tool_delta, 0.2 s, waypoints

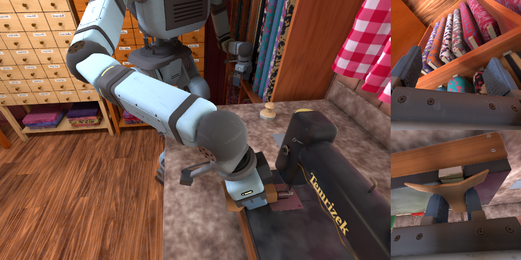R 110 357 237, 42 90 3, -9 0 100, 27. L 260 531 1099, 0 100 0, 64 0 77, 94. Camera 1391, 0 63 78, 100 1 0

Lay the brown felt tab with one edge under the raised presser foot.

R501500504500500501540 L500500500500500500500
